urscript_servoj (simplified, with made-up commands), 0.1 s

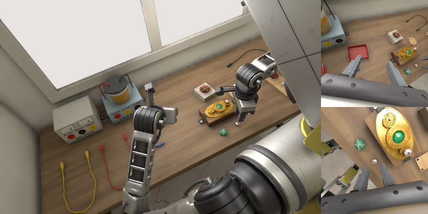R joints 78 38 -91 128 -103 89 28, 311 -101 70, 0 0 -100, 89 -46 0, 31. L joints 24 39 -14 133 -123 89 7, 425 152 173, 52 -46 -72, -66 -75 1, 66. Torso joints 386. Base. Camera 4 308 737, 61 -20 -77, -49 -86 -16
right: servoj([1.3598, 0.6619, -1.5900, 2.2338, -1.7979, 1.5551, 0.4842])
right: rq_move(184)
left: servoj([0.4244, 0.6747, -0.2399, 2.3289, -2.1550, 1.5546, 0.1229])
left: rq_move(102)
set_torso([0.386])
set_base([0.000, 0.000, 0.0000])

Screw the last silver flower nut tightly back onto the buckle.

right: servoj([1.3519, 0.6626, -1.6029, 2.2287, -1.8125, 1.5433, 0.3898])
